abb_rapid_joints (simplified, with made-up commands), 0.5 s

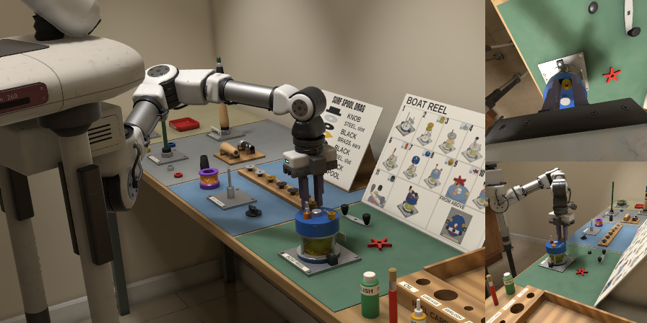R joints -40 108 88 113 72 85 -147, 662 -139 119, -1 0 -100, 96 -28 -1, 22. Torso joints 595. Camera -443 -1269 744, 60 74 -31, 76 -65 -8
MoveAbsJ [-40.1,108.2,88.3,113.3,72.3,84.6,-146.6], v10, fine, tool0;
g_MoveTo 22.0;
Set_torso [594.6];

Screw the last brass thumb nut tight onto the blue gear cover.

g_MoveTo 0.0;
